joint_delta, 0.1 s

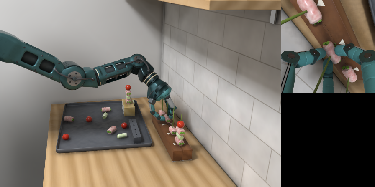R joints -14 50 50 -48 -74 -93, 727 60 86, 37 -4 -93, -42 89 -20, 17, tips 0 -13 150, 19 11 152, -13 7 150. Torso joints 692. Base. Camera 355 -980 587, 22 91 -35, 97 -24 1

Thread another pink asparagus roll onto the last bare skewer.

R500498480494516519485t500501499i491495496m503498498 B500500500
